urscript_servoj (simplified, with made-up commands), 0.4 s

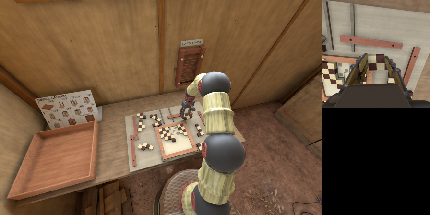R joints 14 31 32 79 0 38 -26, 643 -149 93, 1 -1 -100, 22 -98 1, 54. Torso joints 303. Base. Camera 55 176 970, 62 -11 -77, -18 -98 0
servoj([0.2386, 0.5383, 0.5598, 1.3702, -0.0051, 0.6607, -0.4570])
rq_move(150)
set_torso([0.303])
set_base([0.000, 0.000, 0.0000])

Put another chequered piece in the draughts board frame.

servoj([0.1701, 0.4414, 0.6111, 1.4884, 0.0074, 0.5938, 0.2902])
rq_move(167)
set_base([0.000, 0.000, -0.0001])
